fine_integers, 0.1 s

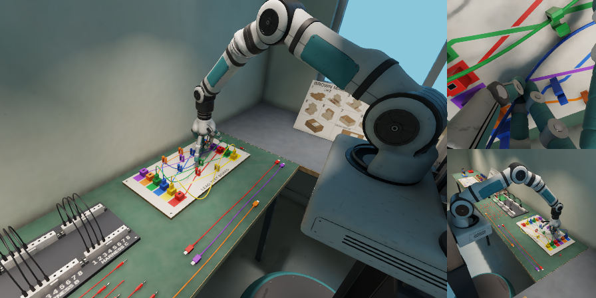R 663 -185 813, 0 0 -100, 100 1 0, 0, tips 0 -6 148, 98 -32 140, 6 4 150, -6 3 150, -98 -32 141. Base. Camera 162 532 1367, 41 -74 -54, -85 -52 7
66291,-18478,81294,-22098,-22305,-2,0,0,-569,14842,9819,-3185,14022,552,402,15028,-585,295,15004,-9779,-3178,14064,0,0,0

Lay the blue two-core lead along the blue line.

68523,-18469,82392,-22952,-21416,10,779,0,1166,13757,9119,-2985,14422,-667,-972,14119,731,-957,14049,-9079,-2978,14464,1,1,0
